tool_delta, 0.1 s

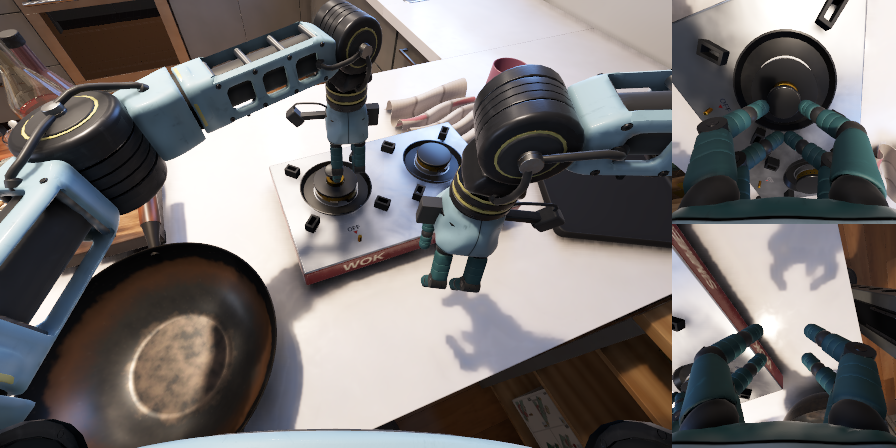R 141 372 197, -1 100 0, -11 0 -99, 41, tips 19 -29 131, 19 29 131, -19 28 131, -19 -28 131. L 18 402 408, 3 100 0, -6 0 100, 29, tips 19 22 131, 19 -23 131, -19 -7 126, -19 7 127. Base. Head 0 55. Camera 522, 0 82 57, 100 0 0

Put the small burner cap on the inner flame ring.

R500500500500500500499t500499500i500499500m500500500r500500500 L498501503500499501472t500489496i500517495m500502499r500498499 B500500500
